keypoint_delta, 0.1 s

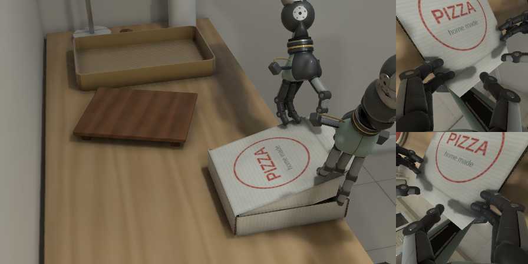R 245 650 1023, 8 85 -51, -62 45 65, 51, tips 0 -45 145, 23 43 146, 0 24 145, -23 103 129. L 280 647 871, -15 86 50, 28 -45 85, 48, tips 0 45 145, 23 -43 147, 0 -21 144, -23 -102 129. Base. Camera 791, -1 56 83, 100 1 0

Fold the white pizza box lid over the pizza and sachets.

R491500498513490486489508510t500500500i500500500m500521502r500500500 L492500496507490518495508484t500500500i500500500m500479503r500500500 B491500498
